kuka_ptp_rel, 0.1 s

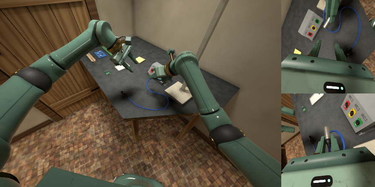R joints 59 4 -34 88 70 -97 -138, 626 25 908, 41 55 -73, 58 -77 -26, 18. L joints 84 36 -58 83 -119 92 -101, 629 140 960, 22 -53 -82, -86 29 -42, 45. Torso joints 239. Camera 186 15 1269, 64 12 -76, 19 -98 0

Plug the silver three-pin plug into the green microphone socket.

R: PTP_REL {A1 0.51, A2 -1.44, A3 -0.17, A4 -1.55, A5 -3.19, A6 -0.67, A7 7.10}
R: GRIP(0.0)
L: PTP_REL {A1 0.06, A2 0.07, A3 0.01, A4 -0.20, A5 0.12, A6 0.05, A7 -0.25}
